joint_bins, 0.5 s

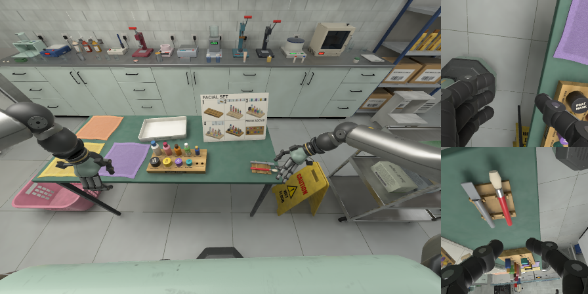R joints 72 64 -94 86 -49 27 -54, 542 -300 120, 10 61 -78, -98 19 3, 26, tips 0 -23 145, 23 101 131, 0 21 147, -23 101 131. L joints 103 78 -109 110 -83 0 -58, 427 451 203, 0 0 -100, 100 1 0, 48, tips 0 34 145, 23 -32 146, 0 -32 147, -23 -32 147. Torso joints 842. Base. Camera 132 -2 744, 64 -2 -77, -2 -100 0

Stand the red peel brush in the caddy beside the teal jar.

150 109 100 118 133 127 128 52 128 128 128 128 128 128 128 128 128 128 128 128 127 128 128 128 129 127 128 97 128 128 128 128 128 128 128 128 128 128 128 128 130 128 128 128
